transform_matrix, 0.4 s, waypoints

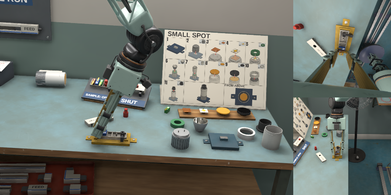R 469 644 50, -38 -1 -92, 2 -100 0, 40. Camera 612 -471 688, 0 91 -42, 100 2 6
matrix: 0.923 0.016 -0.383 0.469 0.014 -1.000 -0.007 0.644 -0.383 0.001 -0.924 0.050; gripper: 0.040

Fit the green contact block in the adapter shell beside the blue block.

matrix: 0.946 -0.023 -0.324 0.487 -0.031 -0.999 -0.017 0.663 -0.324 0.026 -0.946 0.076
